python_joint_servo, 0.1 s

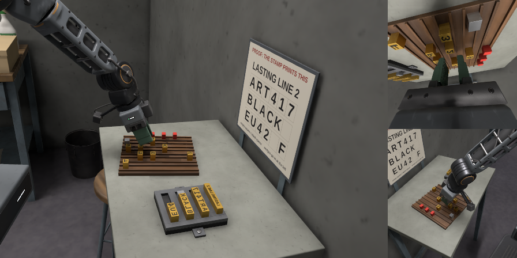R joints -40 25 110 -29 28 60, 463 280 923, 40 3 -92, -6 100 1, 23. Torso joints 477. Camera 512 -533 1369, 9 89 -45, 99 -6 8
arm.servo_j([-0.695, 0.437, 1.923, -0.509, 0.495, 1.054])
arm.gripper.move(0.023)
torso.move(0.477)

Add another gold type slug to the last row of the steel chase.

arm.servo_j([-0.695, 0.448, 1.928, -0.522, 0.481, 1.069])
